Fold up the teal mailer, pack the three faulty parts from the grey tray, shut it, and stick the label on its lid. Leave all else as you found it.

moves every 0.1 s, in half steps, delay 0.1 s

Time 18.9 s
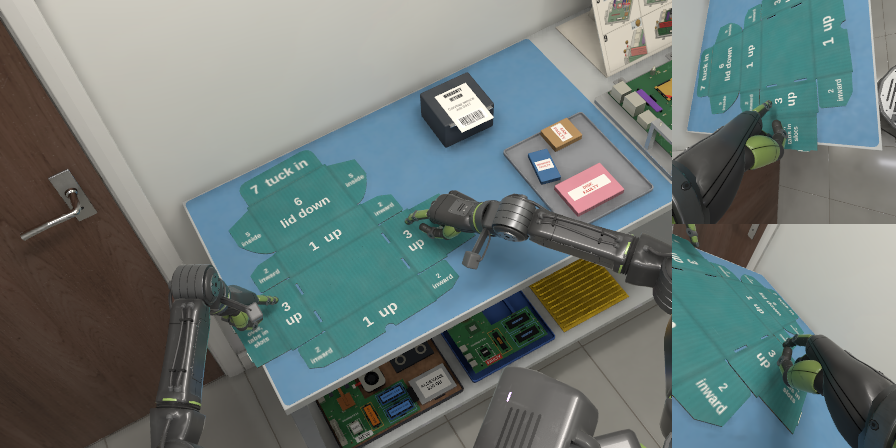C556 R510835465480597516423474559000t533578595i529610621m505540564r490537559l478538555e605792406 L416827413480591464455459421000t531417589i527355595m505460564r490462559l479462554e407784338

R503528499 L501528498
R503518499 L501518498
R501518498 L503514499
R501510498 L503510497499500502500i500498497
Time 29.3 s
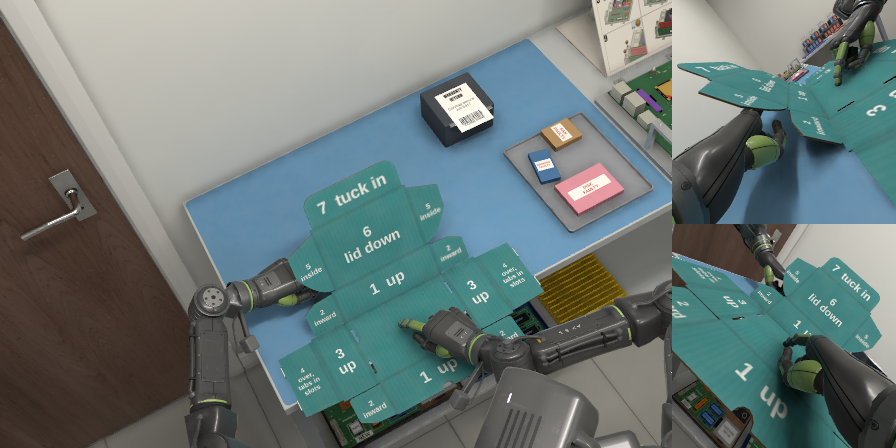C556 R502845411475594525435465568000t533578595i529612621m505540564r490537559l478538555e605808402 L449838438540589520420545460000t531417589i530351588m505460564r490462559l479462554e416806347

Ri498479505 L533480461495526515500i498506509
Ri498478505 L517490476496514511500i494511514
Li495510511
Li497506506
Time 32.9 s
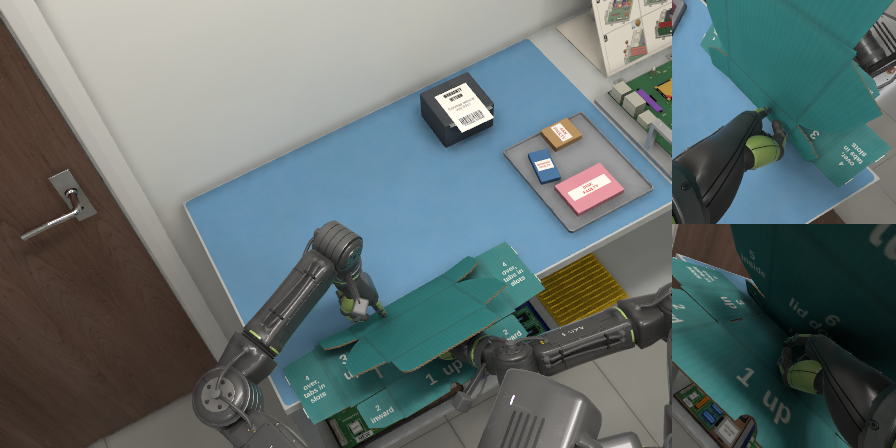C556 R503845410475594524435465567000t533578595i529611621m505540564r490537559l478538555e606808402 L462821416442580484424440475000t531417589i517361602m505460564r490462559l479462554e424779364

Ri499482506 Li514495494
L508510496
L508514494
Rt500499501 L509518493
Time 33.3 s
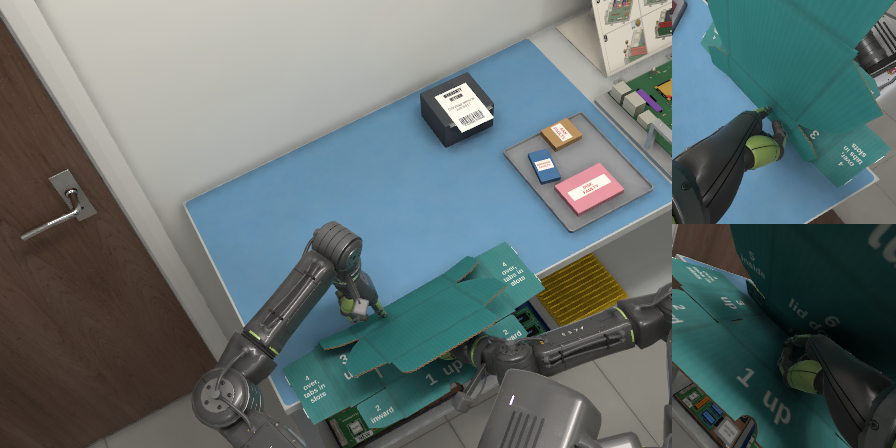C556 R503845410475594525435465567000t532578595i529611621m505540564r490537559l478538555e606808402 L462821416442580484425440474000t531417589i518361602m505460564r490462559l479462554e424779364

R503534503i499482505 L508520490i514495494
L508522490
Rt501499500 Li514495495
Ri499483505
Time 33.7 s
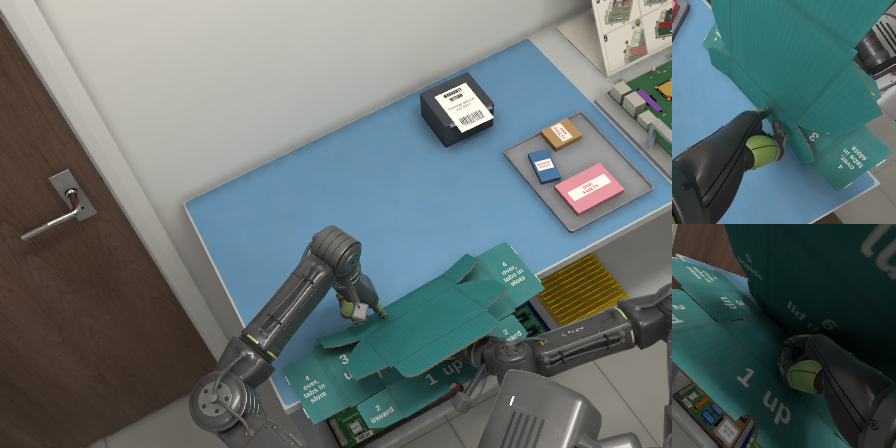C556 R503845410475594525435465567000t532577595i529610622m505540564r490537559l478538555e606808402 L462822415443581485424441473000t531417589i517362603m505460564r490462559l479462554e423780363

Rt501500500
Ri500484504
Ri499483504 Li514495495
Ri500483504
R503534503490500486500
Ri499482505
Rt499500500
L508518496491508507500
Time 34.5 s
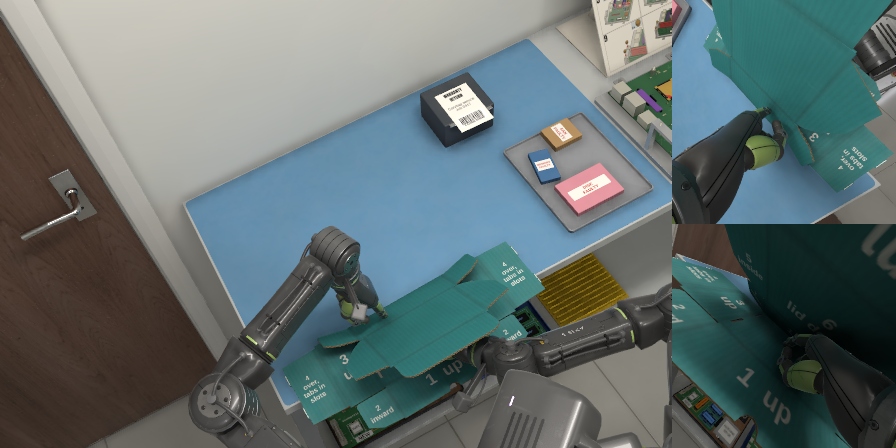C556 R503845410474593525435465567000t533578595i529610621m505540564r490537559l478538555e606808402 L462822415444581485423442473000t531417589i516362603m505460564r490462559l479462554e422780363

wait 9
Ri500482506
hold
Rt501500500
Ri500482505
Ri500483505
hold
Rt499500500
hold
Ri500484504
hold
Ri500483504
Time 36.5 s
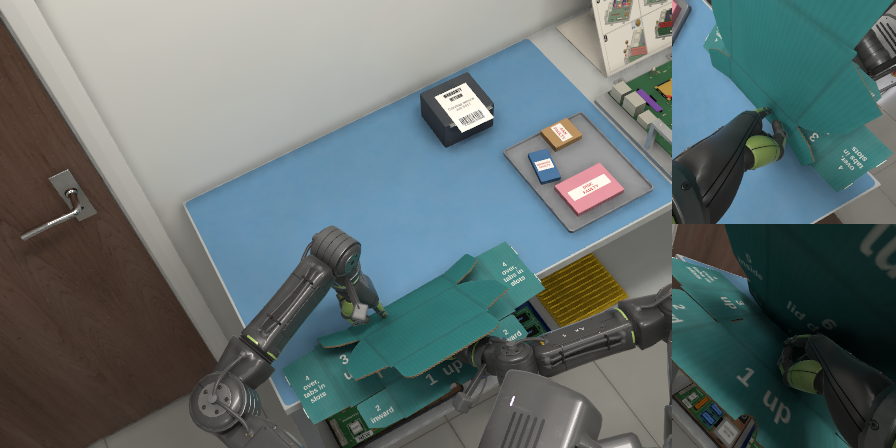C556 R503845410474593525435464567000t532578595i529611621m505540564r490537559l478538555e606808402 L462822415444581485423442473000t531417589i516362603m505460564r490462559l479462554e423780363

Ri499482504
Ri499481505
hold
Rt501500500i499481505
hold
hold
hold
hold
Ri499480505
hold
Ri499480506
Rt499500500
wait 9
Ri498480505
hold
hold
hold
hold
Ri499481505
hold
hold
hold
hold
Ri500481504
hold
hold
hold
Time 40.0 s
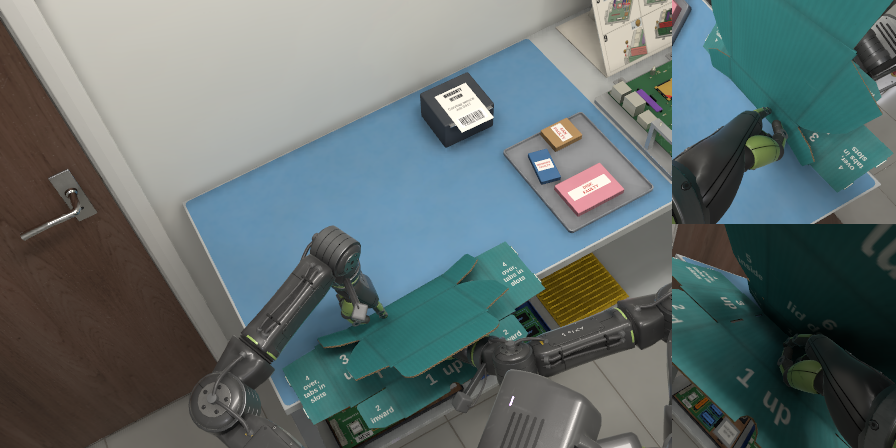C556 R503845410474593525435464567000t532578594i529610621m505540564r490537559l478538555e606808402 L462822415444581485423442473000t531417589i516362603m505460564r490462559l479462554e423780363

Ri499480505
hold
hold
hold
Ri499479506
hold
Ri499480506
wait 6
Ri499481505
hold
hold
hold
hold
hold
Ri499481504
hold
hold
Ri499481505
Ri499480505
hold
hold
hold
Ri498479505
hold
hold
Ri499479506
hold
hold
Ri499480505
hold
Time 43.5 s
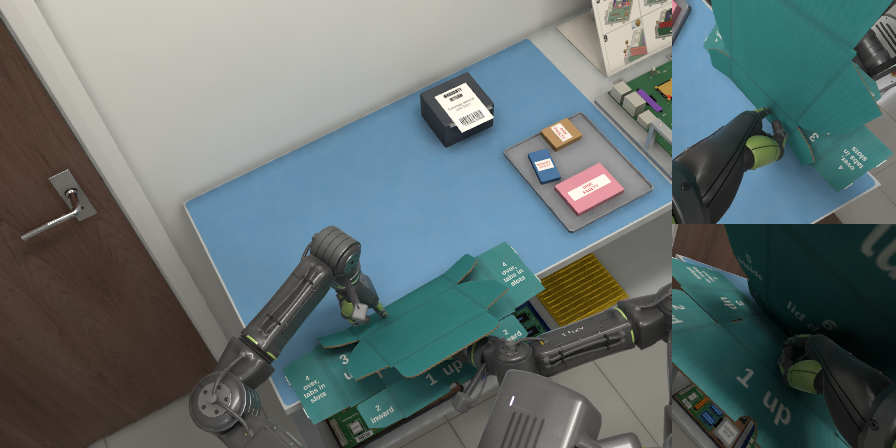C556 R503845410474593525435464567000t532578594i529610621m505540564r490537559l478538555e606808402 L462822415444581485423442473000t531417589i516362603m505460564r490462559l479462554e423780363

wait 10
Ri500481505
hold
hold
hold
hold
hold
hold
Ri499482505
hold
hold
hold
hold
hold
hold
hold
hold
Ri499481504
hold
hold
Ri499481505
Ri499480505
hold
L504514499
L499502510
L493490521
Ri499479506 L486482523494508504500i514496494
